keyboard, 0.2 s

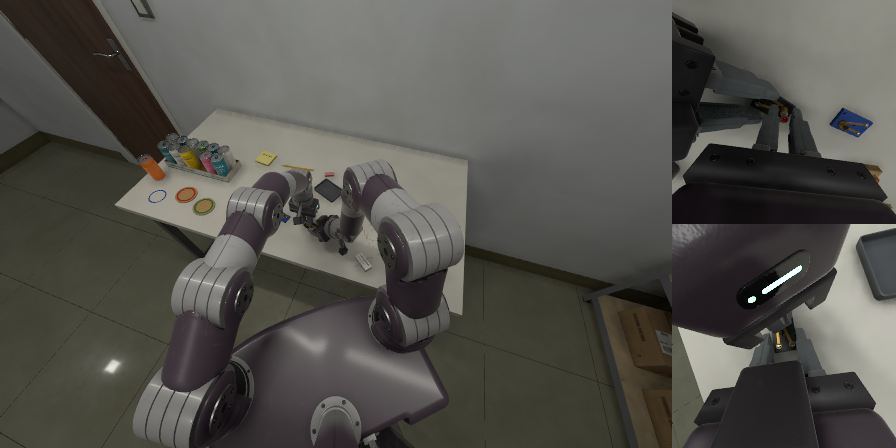R -78 761 482, -53 70 47, 67 1 74, 34. L -110 745 502, 0 100 1, -95 0 30, 18. Camera 1582, 0 84 55, 100 0 0

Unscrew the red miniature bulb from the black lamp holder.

R> x34 L> w1 e24
